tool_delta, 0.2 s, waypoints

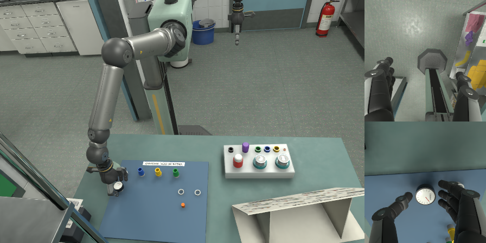R -385 900 535, 2 100 1, 9 -1 100, 54, tips 0 -37 145, 23 35 147, 0 35 146, -23 35 146. L 238 710 1370, 0 100 0, -12 0 -99, 126, tips 0 76 145, 23 -74 147, 0 -74 147, -23 -74 147. Base. Camera 945, -9 71 70, 99 12 0

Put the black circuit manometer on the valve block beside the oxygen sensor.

R500500500500500500492t500505500i500495500m500495500r500495500 L500500500 B500500500
